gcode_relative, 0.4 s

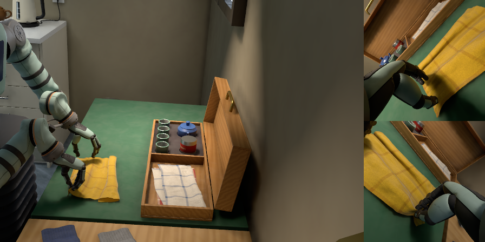R 370 -127 812, 2 0 -100, 100 8 2, 0, tips 12 28 104, 18 38 104, 3 36 104. L 360 67 812, 1 0 -100, -100 -9 -1, 38, tips 12 -14 104, 18 -65 105, 3 -64 105. Base. Camera 630 -1145 1483, 3 92 -40, 100 0 8

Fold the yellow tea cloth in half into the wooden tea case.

T2 G91 G1 X0.4 Y0.5 Z-11.2 A-0.3 B1.0 C0.0 S37.6
